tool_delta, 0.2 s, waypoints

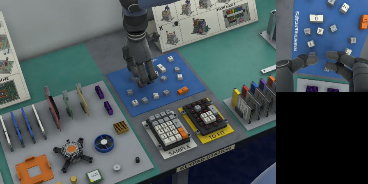R -35 1084 1122, 1 100 -1, 51 -2 -86, 19, tips 0 -22 159, 15 20 160, -15 19 160. Camera 1964, -2 72 70, 100 3 0

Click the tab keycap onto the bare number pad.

R492474506502500513501t500500501i500500500m500499500
